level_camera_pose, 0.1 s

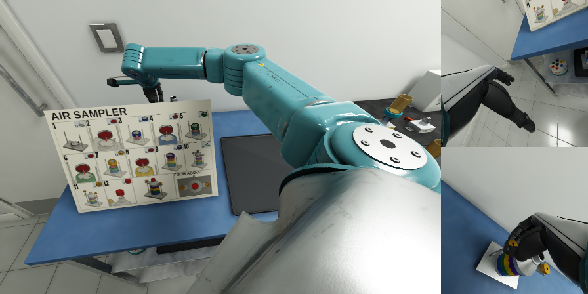R -241 363 572, 0 100 0, -8 0 100, 16, tips 19 32 124, 22 61 125, 5 64 126. L -353 469 -58, 5 100 -4, 79 -6 -61, 96, tips 15 12 123, 21 -106 124, 4 -106 125. Base. Head -53 46. Camera 1361, 0 72 70, 100 0 0
R440591393500600500492500600016t500500500i500500500m500500500 L412617236505600496579494439096t500500500i500500500m500500500 B500500500 E500500

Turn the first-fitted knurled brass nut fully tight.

R441591393500600500491500600003t500499500
